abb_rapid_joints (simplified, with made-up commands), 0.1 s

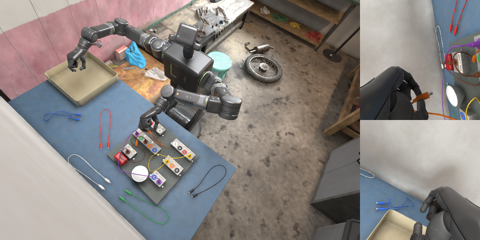R joints 80 87 -50 104 88 -50 20, 535 -433 189, 37 21 -90, 92 0 38, 11, tips 18 29 106, 17 65 108, 6 43 74, -10 40 66, -22 39 60. L joints 138 36 -112 119 51 -74 32, 563 155 211, 57 57 -59, -74 67 -7, 1, tips 18 -35 106, 18 -56 108, 6 -45 63, -10 -43 56, -22 -42 51. Torso joints 185. Base. Camera 897 472 1103, -48 -23 -85, -62 78 13
T_ROB_R: MoveAbsJ [80.0,87.4,-50.3,103.8,87.6,-49.8,19.9], v10, fine, tool0;
T_ROB_R: g_MoveTo 10.6;
T_ROB_R: Set_thumb [17.6,28.7,106.4];
T_ROB_R: Set_index [17.4,65.2,107.9];
T_ROB_R: Set_middle [6.1,43.3,74.0];
T_ROB_R: Set_ring [-10.0,39.8,65.8];
T_ROB_R: Set_little [-21.6,38.7,59.5];
T_ROB_L: MoveAbsJ [137.8,36.2,-112.1,118.6,51.3,-73.5,32.2], v10, fine, tool0;
T_ROB_L: g_MoveTo 0.6;
T_ROB_L: Set_thumb [18.2,-35.1,106.1];
T_ROB_L: Set_index [18.5,-56.3,107.9];
T_ROB_L: Set_middle [6.4,-45.2,62.7];
T_ROB_L: Set_ring [-10.3,-42.9,56.2];
T_ROB_L: Set_little [-21.9,-41.8,50.7];
Set_torso [184.8];
Set_base [0.0,0.0,0.0];

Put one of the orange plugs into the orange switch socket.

T_ROB_R: MoveAbsJ [80.0,87.4,-50.3,103.6,87.7,-49.8,19.7], v10, fine, tool0;
T_ROB_R: Set_thumb [17.6,28.9,106.5];
T_ROB_R: Set_index [17.4,65.3,107.7];
T_ROB_R: Set_middle [5.8,44.0,73.5];
T_ROB_R: Set_ring [-10.0,39.7,65.7];
T_ROB_R: Set_little [-21.2,39.2,59.2];
T_ROB_L: MoveAbsJ [133.0,36.5,-115.9,119.4,44.2,-75.4,38.1], v300, fine, tool0;
T_ROB_L: g_MoveTo 0.0;
T_ROB_L: Set_thumb [18.8,-42.2,102.4];
T_ROB_L: Set_index [19.8,-48.5,103.5];
T_ROB_L: Set_middle [6.4,-44.8,62.9];
T_ROB_L: Set_ring [-10.6,-42.4,56.0];
T_ROB_L: Set_little [-21.3,-41.4,51.0];
Set_base [-0.1,-0.1,0.0];
